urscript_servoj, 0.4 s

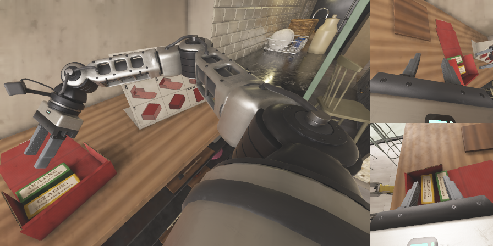R joints 98 45 -103 91 -42 50 -60, 493 -66 989, 2 77 -64, 100 -4 0, 56. L joints 40 52 -24 101 -95 65 7, 545 227 997, 54 -62 -57, -46 -79 41, 50. Torso joints 378. Base. Head -57 39. Camera 86 -72 1262, 42 -65 -63, -84 -54 0
servoj([1.7058, 0.7771, -1.7908, 1.5955, -0.7373, 0.8704, -1.0543]) # right
rq_move(126) # right
servoj([0.7056, 0.9058, -0.4113, 1.7551, -1.6595, 1.1269, 0.1209]) # left
rq_move(139) # left
set_torso([0.378])
set_base([0.000, 0.000, 0.0000])
set_head([-1.0003, 0.6816])

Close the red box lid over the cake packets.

servoj([1.6872, 0.6909, -1.7688, 1.5361, -0.7301, 0.8906, -1.0678]) # right
servoj([0.6964, 0.9158, -0.4055, 1.7651, -1.6608, 1.1214, 0.1304]) # left
set_base([0.000, 0.000, -0.0468])
set_head([-0.9984, 0.6817])
